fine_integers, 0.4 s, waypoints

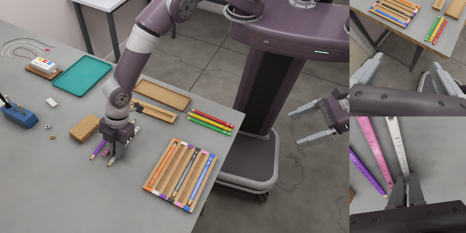R 544 -471 818, 27 -5 -96, 20 98 0, 11. L 387 39 946, 20 -70 -68, -98 -20 -8, 94. Camera 899 -180 1522, -61 -17 -78, -29 96 1
54353,-47067,81813,2921,28500,-383,1124,38720,3920,94612,19365,-16340,9188,9400

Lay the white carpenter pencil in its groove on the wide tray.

54354,-47066,83213,2965,28569,-443,0,38708,3982,94616,19357,-16339,9206,9400
